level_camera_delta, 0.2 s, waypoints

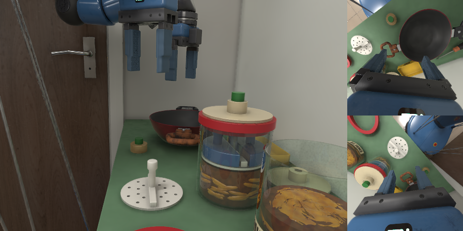R -47 18 483, 0 100 0, -88 0 48, 54. L 22 48 680, 0 100 0, 52 0 86, 94. Base. Camera 252, 1 23 97, 100 -3 0

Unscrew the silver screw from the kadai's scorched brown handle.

R482501505500482500500 L504500479500518500500 B500500500
